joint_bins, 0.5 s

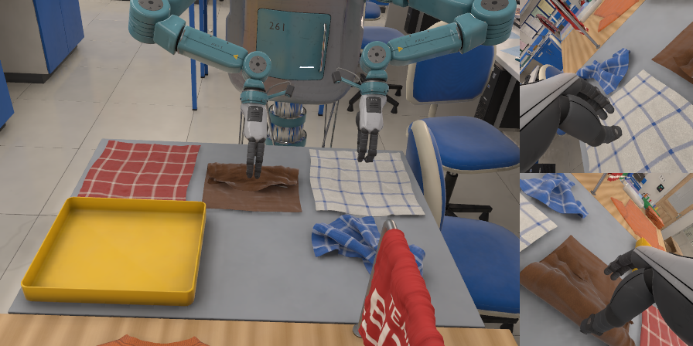R joints 85 22 -107 107 32 -74 96, 485 -44 60, 2 0 -100, 100 8 2, 83, tips 15 -2 124, 21 95 126, 4 96 125. L joints 94 52 -112 129 34 -74 99, 446 204 94, -1 0 -100, -99 -12 1, 23, tips 15 -28 124, 21 -66 125, 4 -66 125. Torso joints 308. Base. Camera 1446 62 685, -82 -8 -56, -13 99 5

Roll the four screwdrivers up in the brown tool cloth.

126 127 127 127 125 129 129 219 128 128 128 128 128 128 128 128 128 126 130 128 131 125 126 129 61 128 128 128 128 128 128 128 128 128 128 128 128 128
